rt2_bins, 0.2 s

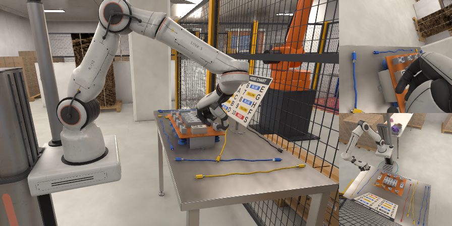R 595 -51 1061, 39 16 -91, -40 92 -1, 17, tips 24 40 155, 25 94 156, 9 62 105, -14 57 94, -30 55 85. Base. Camera 170 -780 1368, 28 92 -28, 96 -29 -1

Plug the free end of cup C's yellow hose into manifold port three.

0 136 130 115 123 136 137 223 128 128 128 128 128 128 128 128 128 128 128 128 128 128 128 128 128 128
